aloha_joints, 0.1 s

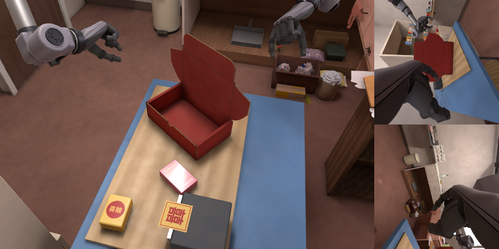R joints -43 70 95 -56 89 -2, 167 -342 969, 14 70 -71, -87 42 25, 17, tips 15 24 124, 22 69 126, 5 44 74, -11 40 66, -27 37 60. L joints -12 15 115 -114 65 64, 398 105 994, 71 -22 -67, 20 97 -11, 51, tips 15 -2 125, 25 -92 126, 5 -44 74, -11 -40 66, -27 -38 60. Torso joints 549. Base. Camera 958 -452 1515, -61 26 -75, 39 92 0
[-0.216, 0.268, 2.012, -1.983, 1.133, 1.124, 0.53, 0.015, -0.002, 0.125, 0.025, -0.092, 0.126, 0.005, -0.044, 0.074, -0.011, -0.040, 0.066, -0.027, -0.038, 0.060, -0.745, 1.214, 1.657, -0.986, 1.548, -0.035, 0.18, 0.015, 0.024, 0.124, 0.022, 0.069, 0.126, 0.005, 0.044, 0.074, -0.011, 0.040, 0.066, -0.027, 0.037, 0.060, 0.549, 0.000, 0.000, 0.000]

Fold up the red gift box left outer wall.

[-0.219, 0.267, 2.015, -1.986, 1.132, 1.125, 0.53, 0.015, -0.002, 0.124, 0.025, -0.092, 0.126, 0.005, -0.044, 0.074, -0.011, -0.040, 0.065, -0.027, -0.037, 0.060, -0.752, 1.219, 1.659, -0.981, 1.541, -0.040, 0.18, 0.015, 0.024, 0.124, 0.022, 0.068, 0.126, 0.005, 0.043, 0.074, -0.011, 0.040, 0.066, -0.027, 0.037, 0.060, 0.549, -0.005, -0.018, 0.122]
